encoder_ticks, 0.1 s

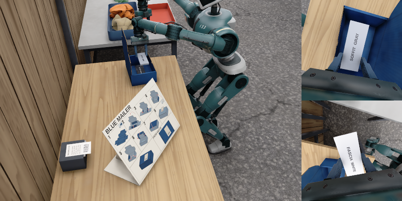R joints 132 61 -115 104 -62 91 -69, 420 -280 192, 1 15 -99, -94 -34 -6, 54. L joints 110 -6 -107 60 -71 97 -29, 501 -25 125, 1 25 -97, 100 -1 1, 54. Torso joints 253. Base. Camera 773 1666 1086, -14 -77 -62, -97 22 -5
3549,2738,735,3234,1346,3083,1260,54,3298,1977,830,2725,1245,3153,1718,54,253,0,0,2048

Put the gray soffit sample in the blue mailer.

3548,2737,735,3232,1346,3083,1259,40,3274,1966,819,2697,1232,3141,1703,40,253,0,0,2048
